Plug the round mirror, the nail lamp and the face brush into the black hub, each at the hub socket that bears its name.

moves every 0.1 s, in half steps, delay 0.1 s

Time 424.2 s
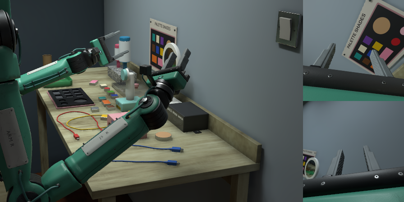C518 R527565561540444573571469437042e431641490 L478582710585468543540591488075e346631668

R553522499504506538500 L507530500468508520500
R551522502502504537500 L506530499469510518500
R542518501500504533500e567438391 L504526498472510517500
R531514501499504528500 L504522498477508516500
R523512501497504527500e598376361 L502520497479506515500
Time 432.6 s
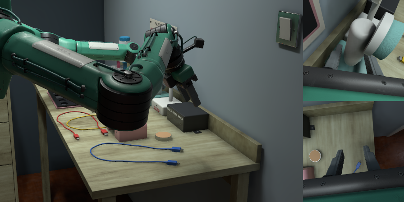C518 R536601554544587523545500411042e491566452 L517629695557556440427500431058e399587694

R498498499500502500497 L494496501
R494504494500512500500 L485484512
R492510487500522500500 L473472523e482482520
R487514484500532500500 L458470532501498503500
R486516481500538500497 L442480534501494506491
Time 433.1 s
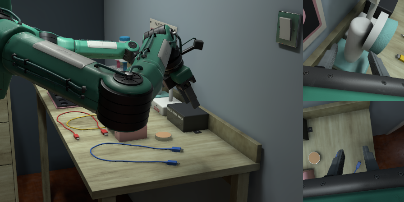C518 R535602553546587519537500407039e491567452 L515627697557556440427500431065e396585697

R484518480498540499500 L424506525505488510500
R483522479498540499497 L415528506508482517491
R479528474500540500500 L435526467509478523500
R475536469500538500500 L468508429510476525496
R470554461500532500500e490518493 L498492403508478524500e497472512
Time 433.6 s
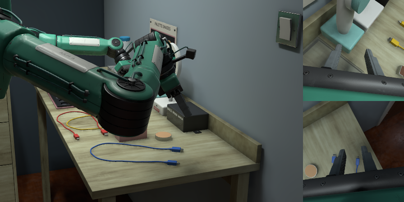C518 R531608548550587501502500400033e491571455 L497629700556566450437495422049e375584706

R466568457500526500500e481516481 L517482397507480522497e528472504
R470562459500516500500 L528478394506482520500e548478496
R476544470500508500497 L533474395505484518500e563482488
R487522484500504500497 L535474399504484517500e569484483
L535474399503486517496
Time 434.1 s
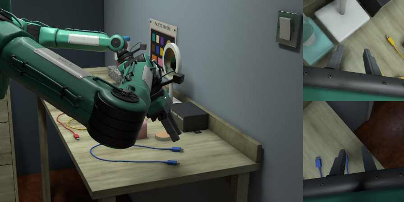C518 R524622538549586491482500402030e487575450 L501625673550579464453489412042e381577707

L534478396503486514500
L534482396504486512500
R498498499 L531486394505488510500
L530488395505488510497e580490454
L528496392505488508500e579492449
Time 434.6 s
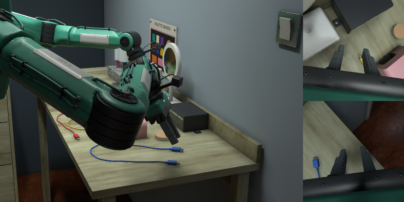C518 R523623538549586491481500402030e487575450 L511620645543586473466488407038e401575699

L528500392504490505500
L522508393505490503500
L521512392506492502500
L518518392507494497500
L515524393506494494500e555514431
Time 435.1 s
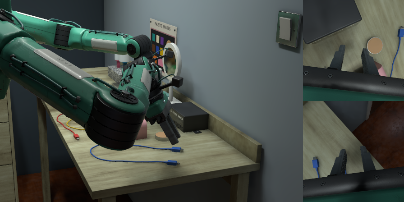C518 R523623537549586491481500402030e487575450 L518622616541589481476490404035e421575683

L511530395506494494500e549516429
L511532395504496493500e546520422
L510534397504496493500e541524419
L511534399507496493500e539522415
L509528413506498494500e531518423
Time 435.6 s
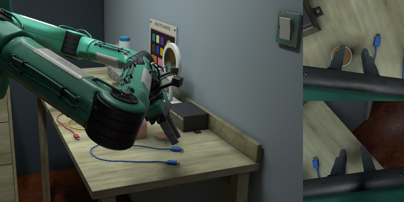C518 R523623537549586491481500402030e487575450 L522630587546588487480496402035e433579664

L505522429503498495500e522514438
L502510463
hold
hold
L497496501
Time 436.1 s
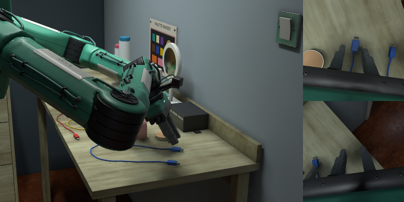C518 R523623537549586491481500402030e487575450 L523635573548587491482500402035e438582651

hold
L498498499501500498500
R497496501
hold
R494496501
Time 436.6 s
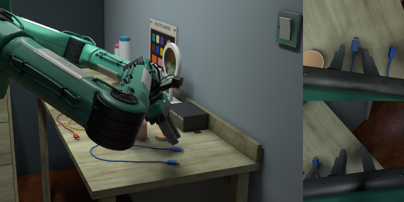C518 R523623537549587491481500402030e487575450 L523635573549587491482500402035e438582651

hold
R497498501
hold
L501504498500500500496
L510514492
L514522490
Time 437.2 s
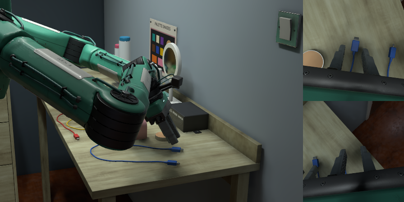C518 R523623537549586491481500402030e487575450 L524636572549587491482500402034e438582651

L510526492
L505526496
R497496501 L500526500
L498518503
L496508502
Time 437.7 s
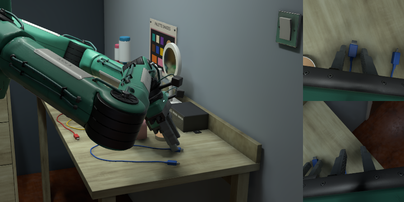C518 R523623537549587491481500402030e487575450 L527643571549587491482500402031e439586646

L497502501500500500468
hold
L498502503
hold
hold
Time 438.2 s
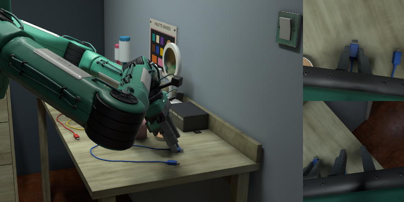C518 R523623537549586491481500402030e487575450 L526644570549587490481499402017e438586646

hold
R498512496 L498488506
R494524494 L498474511
R490526501 L499466531
R483520515 L502468556e493480543
R480526542 L508470572e488478552
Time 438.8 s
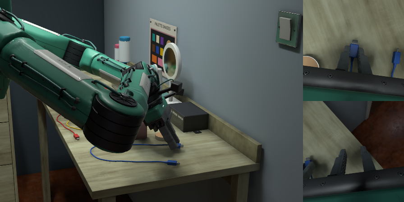C518 R522627537549587491481500402030e486576449 L527640573549587491482500402017e438585649

R483532558 L512474573e489480543
R489530553 L512478558
R490522537 L508484539
R494510517 L502490516
hold
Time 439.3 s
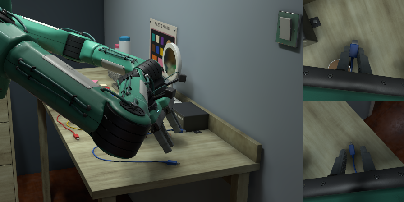C518 R519635548549586490481500402030e489584460 L530634589549587491482500402017e436580659

R497498501 L499498502
hold
hold
hold
L496498502
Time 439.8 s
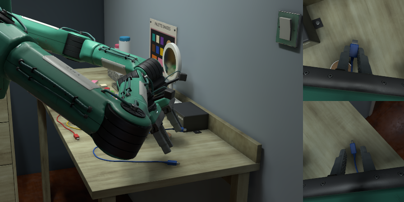C518 R519635549549586491481500402030e489585461 L530634590549587491482500402017e436580659

hold
hold
hold
R502512501500498500497
R505528503
R505536503
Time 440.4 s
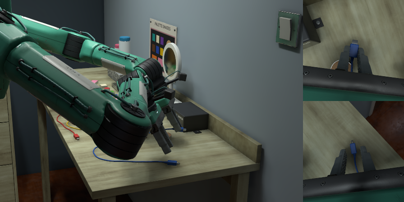C518 R519636549549586491482500402027e489585461 L530634590549587491482500402017e435580660

R503532502
R501528503
R497524501
R497514501
hold
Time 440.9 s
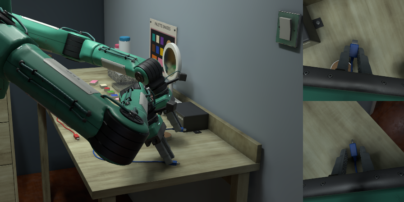C518 R520645549549587491482500402027e488588461 L530634590549587491482500402017e435580660

hold
R497498501500500500473
hold
hold
hold
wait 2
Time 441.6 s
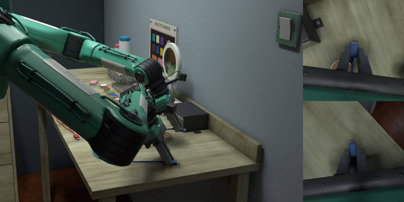C518 R520646549549587491482500402013e487589461 L530634590549587491482500402017e435580660

hold
hold
R497478501e509488501 L496478502
R492458505500498500500 L497464505500498500500
R470454516500496500500 L499470516500486500500
R443460529500494500500 L498488529502472501500
